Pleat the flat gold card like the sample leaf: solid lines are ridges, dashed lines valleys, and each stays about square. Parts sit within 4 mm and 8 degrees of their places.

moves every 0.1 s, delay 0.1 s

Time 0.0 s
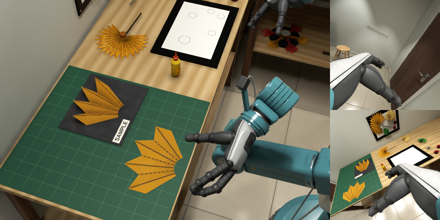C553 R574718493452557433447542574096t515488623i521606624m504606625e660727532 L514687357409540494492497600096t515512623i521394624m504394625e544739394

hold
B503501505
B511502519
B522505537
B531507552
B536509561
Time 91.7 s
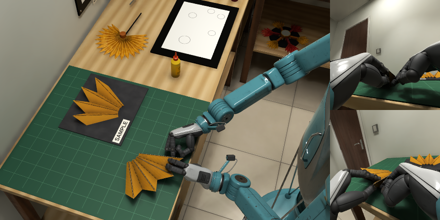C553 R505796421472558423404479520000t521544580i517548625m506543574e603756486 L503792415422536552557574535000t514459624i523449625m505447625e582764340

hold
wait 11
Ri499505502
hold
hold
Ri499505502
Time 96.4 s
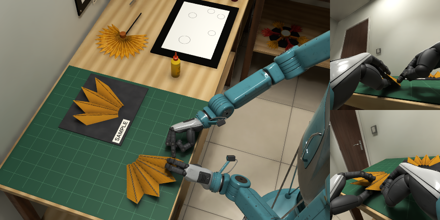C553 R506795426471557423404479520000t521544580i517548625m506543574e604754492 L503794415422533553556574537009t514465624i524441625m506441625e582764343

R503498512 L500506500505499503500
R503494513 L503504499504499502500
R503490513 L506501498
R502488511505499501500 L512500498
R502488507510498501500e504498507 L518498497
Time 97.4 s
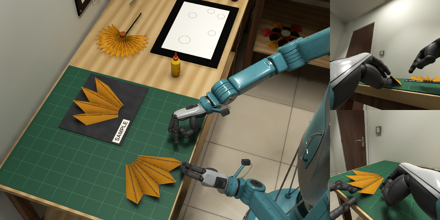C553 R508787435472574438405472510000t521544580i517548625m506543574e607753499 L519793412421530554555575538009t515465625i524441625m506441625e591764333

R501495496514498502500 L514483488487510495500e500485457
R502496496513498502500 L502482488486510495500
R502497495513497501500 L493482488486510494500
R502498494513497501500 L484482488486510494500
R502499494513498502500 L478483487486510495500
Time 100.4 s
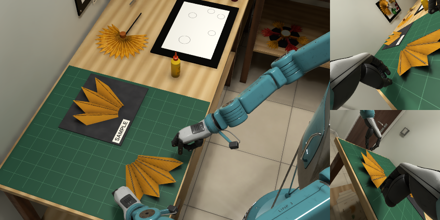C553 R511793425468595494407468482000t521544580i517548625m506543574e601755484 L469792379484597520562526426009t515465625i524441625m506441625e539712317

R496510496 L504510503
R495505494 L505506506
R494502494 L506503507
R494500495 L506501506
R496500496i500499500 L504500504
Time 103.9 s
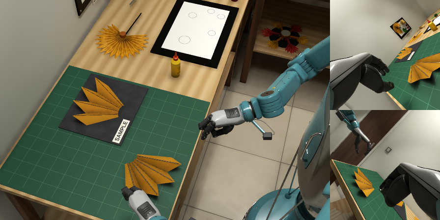C553 R528768425444582489419443485000t521544580i517548624m506543574e617760493 L478768370467586540555552434031t515476625i524431625m507430625e559714294

done
